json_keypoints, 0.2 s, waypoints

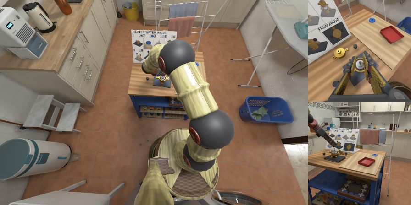R 683 113 155, 47 -43 -77, -68 -73 -1, 24. Camera 39 195 956, 41 0 -91, 0 -100 0
{"arm": {"points": [626.4, 165.0, 247.1, 697.9, 128.9, 155.1, 668.2, 97.0, 154.9]}}

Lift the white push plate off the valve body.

{"arm": {"points": [625.1, 163.9, 228.5, 696.8, 127.9, 136.6, 667.1, 95.9, 136.3]}}
